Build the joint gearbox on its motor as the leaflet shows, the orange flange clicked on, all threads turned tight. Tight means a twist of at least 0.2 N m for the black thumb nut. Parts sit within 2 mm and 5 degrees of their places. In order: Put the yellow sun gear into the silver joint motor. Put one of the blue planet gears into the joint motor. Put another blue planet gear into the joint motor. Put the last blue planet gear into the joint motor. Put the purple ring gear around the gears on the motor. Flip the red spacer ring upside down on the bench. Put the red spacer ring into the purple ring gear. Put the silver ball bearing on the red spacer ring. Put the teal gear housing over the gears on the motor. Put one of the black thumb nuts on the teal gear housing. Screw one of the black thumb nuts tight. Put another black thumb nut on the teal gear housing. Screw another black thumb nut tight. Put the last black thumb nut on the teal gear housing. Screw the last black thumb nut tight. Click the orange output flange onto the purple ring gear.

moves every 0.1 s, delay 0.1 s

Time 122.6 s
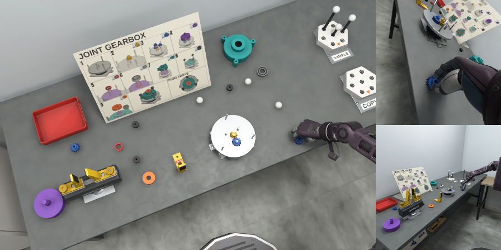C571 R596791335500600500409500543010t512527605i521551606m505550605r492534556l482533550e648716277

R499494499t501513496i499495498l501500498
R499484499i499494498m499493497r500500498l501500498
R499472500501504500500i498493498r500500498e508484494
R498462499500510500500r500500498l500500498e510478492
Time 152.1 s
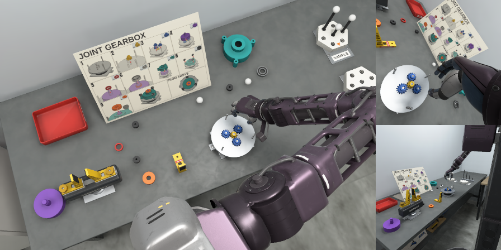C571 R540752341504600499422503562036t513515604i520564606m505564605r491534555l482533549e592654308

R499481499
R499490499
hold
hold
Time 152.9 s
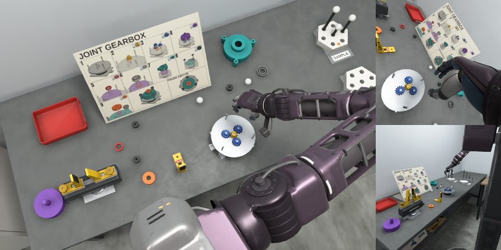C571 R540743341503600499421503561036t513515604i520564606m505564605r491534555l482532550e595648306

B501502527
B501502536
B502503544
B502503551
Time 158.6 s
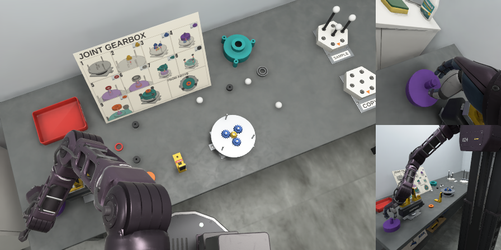C571 R380781277500600500434500575036t513515604i520564606m505564605r491534555l482532550e434696297

R500511499i500494500m500495500
R500507499t500504500i500494500m500495500
R501504499i500494500m500495500
R501501499t500504500i500494500m500495500
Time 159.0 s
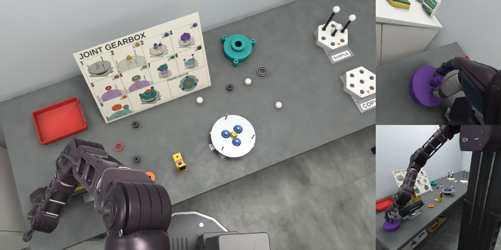C571 R380786276500600500434500575024t513520604i520557606m505558605r491534555l482532550e434699293

Rt500504500i500494500m500495500
Rt500504500i499493500m500495500
Rt500499500i499498499m501495500
Rm501495500
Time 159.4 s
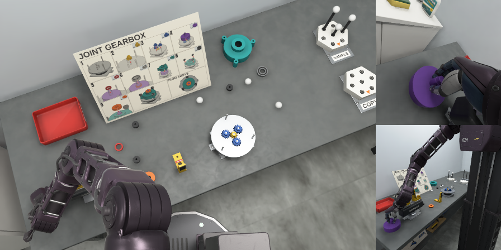C571 R380787276500600500434500575015t513523605i521551606m505552605r491534555l482532550e434699293

Rt500503500i500496499m500499500
Rt501513497i499492498m499498498r500500499l500501499
Rt501520494i499490497m499495496r500500497l501500498
Rm500494497
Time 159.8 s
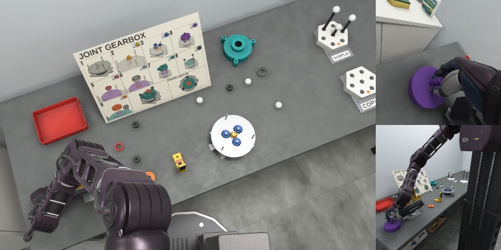C571 R380787276500600500434500575014t513522605i520549606m505549605r491534555l482533550e434699293

R501500499i498490496l501500498
Rt503518494i497489496m500493497r500500498l501500498
Rr500500498
Rr500500498l500500498
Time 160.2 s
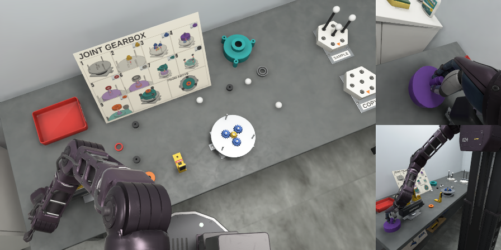C571 R380787276500600500434500575012t512524604i521549606m505549605r491534552l483533547e434699293

Rt503519494r500500498l500500498
Rt504519494i497488496r500500498
R501494499t504520493m499492496r500501498l500501498
R501485499r500501498
R500475499500497500500t504521493i497487495e498486517
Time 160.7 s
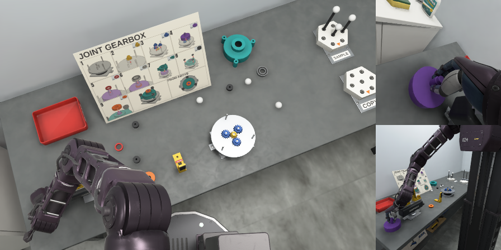C571 R380785276500600500434500575012t512524604i521549606m505549605r492534549l482533544e434699294

R500468499500491500500r500501499l500501499e498480523
R500461499500486499500t504523491i497485494m500491496r500501499
R500455499500483499500
R500450499500482500500r500501499l500501500
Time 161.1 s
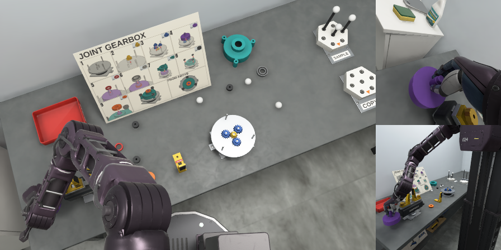C571 R380772276500600500424500565011t513525604i521549606m505549605r492535548l482534543e434692302

R501448499500481500500
R501448499500481500500e506466528
R500447499500481500500e506464526
R500447499500481499500
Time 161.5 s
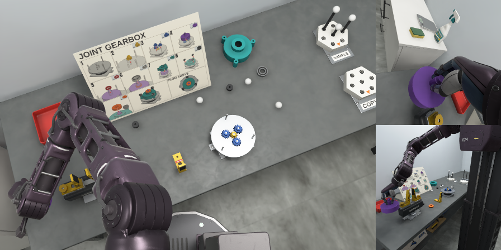C571 R380751276500600501410500543011t513525604i522549606m505549605r492536547l482535543e436679314

R500447499500481499500
R500447498500481500500
R500448498500481500500
R503450493499481500500
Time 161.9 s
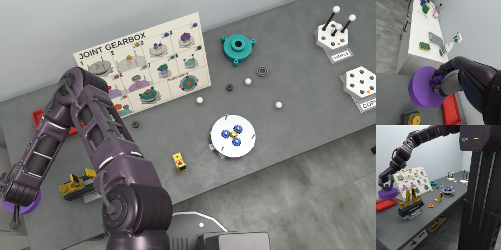C571 R380730276500600501402500518011t513525604i522549606m505549605r492536547l482535543e440666323

R509457485499481499500
R514468477500481499500
R518483472500481500500
R518494473500481500500
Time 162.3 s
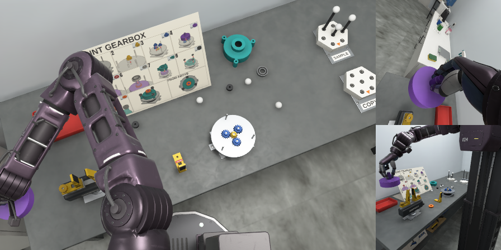C571 R384715270500600501400500492011t513525604i522549606m505549605r492536547l482535543e444658327

R515499477500481500500
R510499484500485500500
Rt505522492i495484494
hold
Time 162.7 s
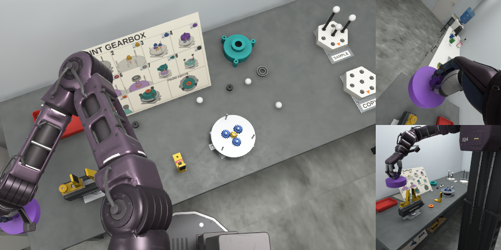C571 R389714262500600501405500469011t513525604i522549606m505549605r492536547l482535543e444658327

R500500499499500499500
hold
R501499499500500500500
R501499499
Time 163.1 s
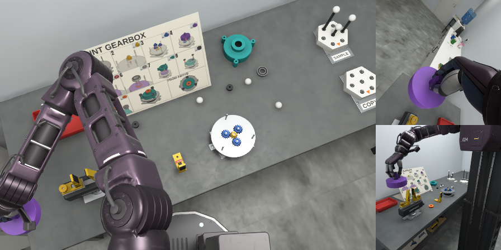C571 R389714262501600500405501469011t515525604i520550607m505548605r492536547l482535543e444658327

Rt501522492i497483493m500493497
hold
B499497495
B498492485
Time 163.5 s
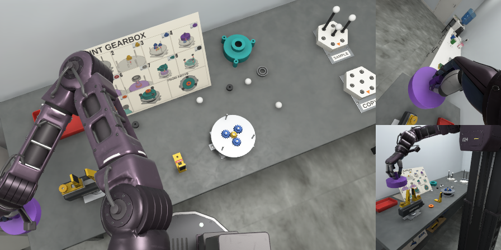C571 R389714262500600500405501469012t515525604i519550607m505548605r492536547l482535543e444658327

B497486473
Rt500523491 B495479462
B493474452
B492470444
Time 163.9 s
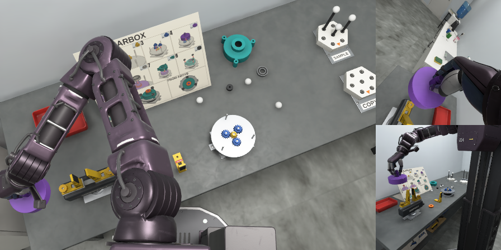C571 R395714279501600501402501478012t514525604i518550607m505548605r492536547l482535543e454658337

B490467437
B489463431
B488461426
B488460424
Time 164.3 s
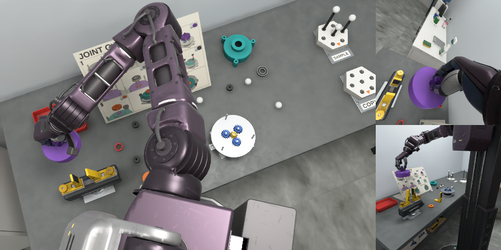C571 R413714313501600500400501497012t513525604i518550607m505549605r492536547l482535543e481658358

B488459422
B488459422
Rt500522492m500492496 B488460424
B489462429
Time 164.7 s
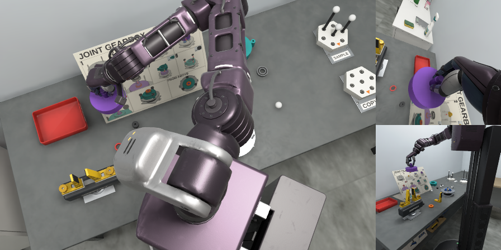C571 R443714349501600500402501521012t513525604i518550607m505549605r492536547l482535543e518658375

B490466435
B491469441
B492473449
B494478459
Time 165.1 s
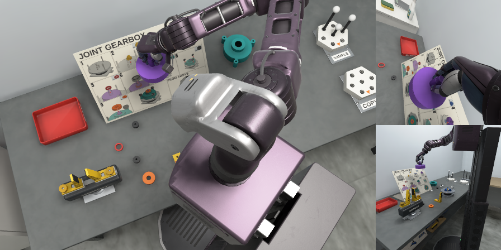C571 R473714371500600500408500540012t511525604i518549606m505549605r492536547l482535543e553658383

B496484469
B497490480
B499495490
hold
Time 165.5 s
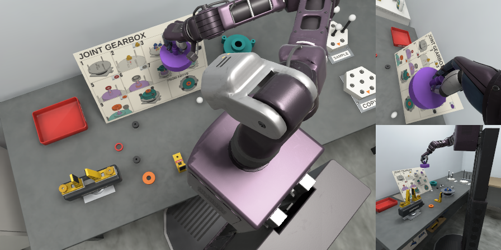C571 R487714379500600500412500547012t511525604i518549606m505549605r492536547l482535543e571658384

Rt504523492i499485494
hold
hold
hold
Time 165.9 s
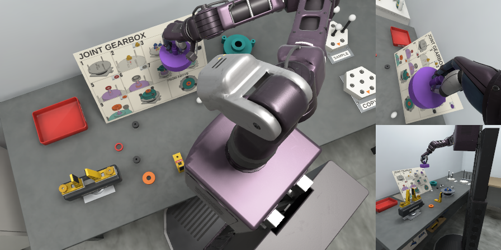C571 R487714379501600500412501547011t511525604i521549606m505549605r492536547l482535543e572658384

hold
hold
hold
R506504493500495500500
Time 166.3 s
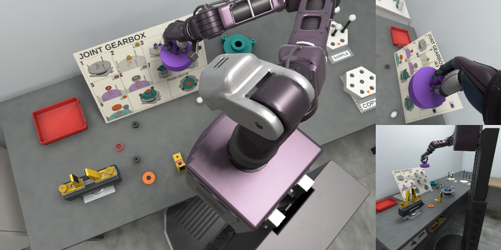C571 R487714379501600500412501547011t511525604i521549606m506549605r492536547l482535543e572658384

R514509486500491500500t505523491m499491495
R522514479500488500500
R526518474500488500500
R531522469500487500500
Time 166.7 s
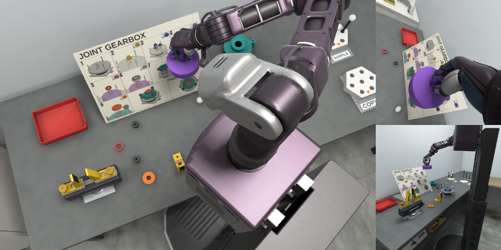C571 R493719374501600500407501536011t512525604i521549606m505549605r492536547l482535543e577657383

R533524466500488500500
R535525465500488500500
R537526463499488500500t506522492m500491496
R537526463499487499500
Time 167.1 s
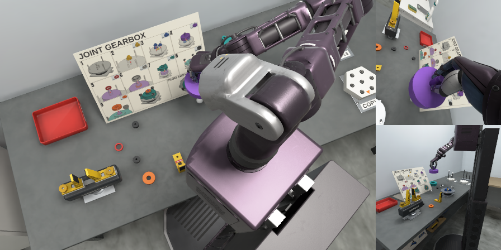C571 R507728361500600501402500520011t512525604i521549606m505549605r492536547l482535543e586656378

R537526464499487499500
R537526464500487500500
R537527464500488500500
R535528466500488500500
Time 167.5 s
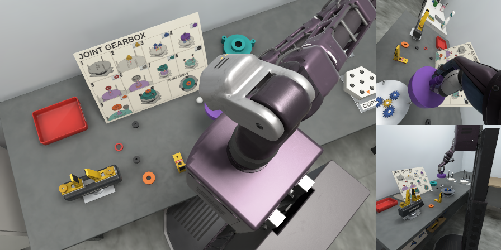C571 R523739347500600500400500502011t514525605i521549606m506549605r492536547l482535543e592655374

R531530469500488499500
R525531475500488499500
R518531481499488500500
R510528489500491500500
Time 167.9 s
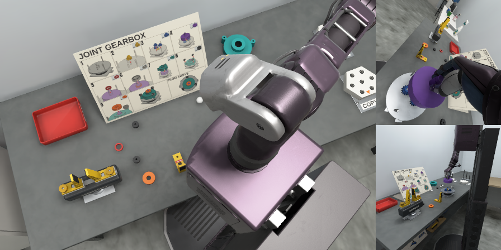C571 R535751335500600500401501486011t514525605i521549606m506549605r492536547l482535543e593660372

R504524495500494499500e491516502
R500514499500497499500
hold
hold
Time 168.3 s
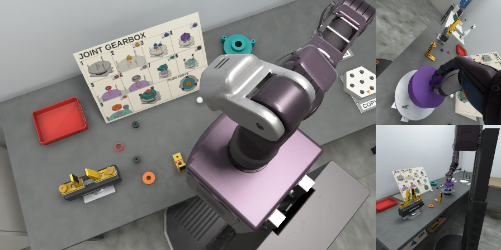C571 R537759333501600500402501478011t514525605i521549606m506549605r492536547l482535543e590666372

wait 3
R498500500
hold
R498499500
hold
hold
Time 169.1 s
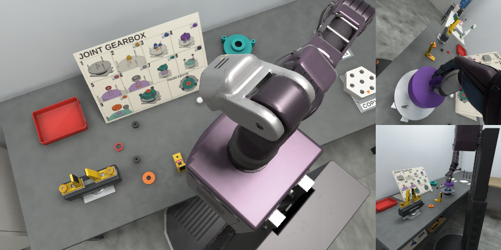C571 R537759334501600500402501478011t514525605i521549606m506549605r492536547l482535543e590666372

hold
R497501504499500502500
R495504507497500504500i496484493m499492496
R496511506497500503500
R497517504498500502500
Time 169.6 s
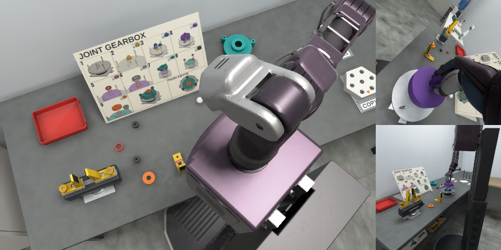C571 R536760335498600498402498478011t514525605i522549606m505549605r492536547l482535543e590666372

R498519501t504523491m500494497
R499518500
R499515499
R499512499500501500500
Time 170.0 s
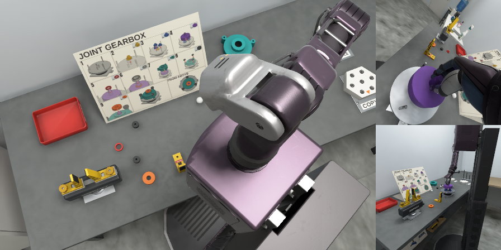C571 R535767336496600496403496478010t514525604i523548606m505548604r492536547l482535543e589671371

R499507500500505500500
R499504500500509500500
R499502500501513500500
R499501499501514500500
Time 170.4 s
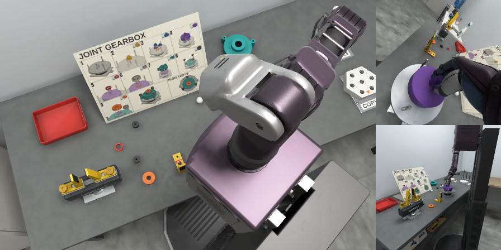C571 R535771336496600497401495484010t514525604i524548606m505549605r492536547l482535543e588674369

R499501499500515500500
R499501499500515500500t505523491i493484492
R499501500500512500500
R499501500500508499500
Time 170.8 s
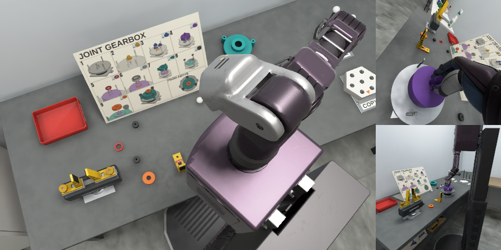C571 R536772336495600498400495505011t513525604i522549606m505549605r492536547l482535543e589677368

R499501499500499499500
R499500499500491500500t501522492i499482493m500494498
R499501500500486500500
R499501500500485500500t499523491m500495498
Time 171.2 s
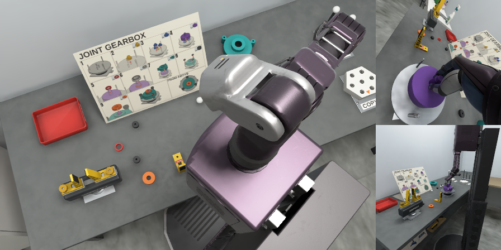C571 R536772336496600498400496506011t517525604i518551606m505548604r492536547l482535543e589677367

R499501500500484500500
R499501499500485500500t499522492
R498501499500486500500
R499502499500488500500e495499505
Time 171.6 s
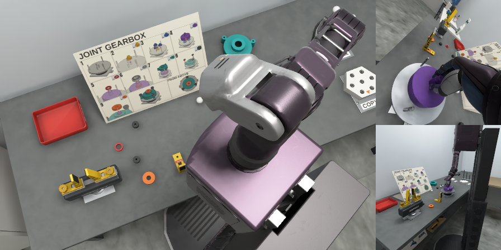C571 R536773336496600497401495484011t516525604i520550606m505548605r492536547l482535543e588676369

R499502500500492500500
R498502500
R498502499
Rt500522491
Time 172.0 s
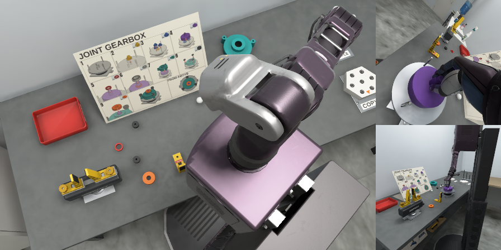C571 R536774336496600496404495473011t514525604i520550606m505549605r492536547l482535543e587676370

R499501499
hold
hold
Rt501518494i498487495m500495498
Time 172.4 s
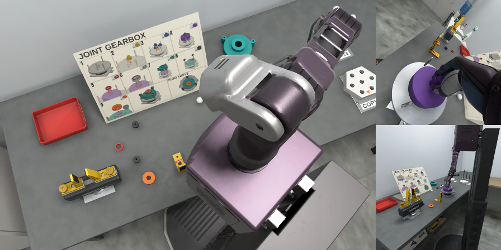C571 R536774336496600496404495473011t513525604i520550606m505549605r492536547l482535543e587676370

Rt500507498i499495498m500498499
Rt500499500i500501500m500501500
Rt500497500i499503500m500503500
Rt500495500i500505500m500505500
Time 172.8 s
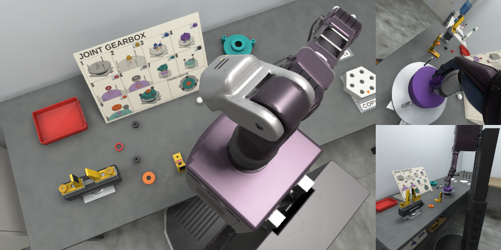C571 R536774336496600496404495473014t514523604i520551606m505550605r492536547l482535543e587676370

Rt500491500i500512499m500512500r500498502l500500502
Rt499494500i500510499r500498505l500498504
Rt499498500i500505499m500506500r500500504l501497504
R498498499t499502500r500500503l501498504
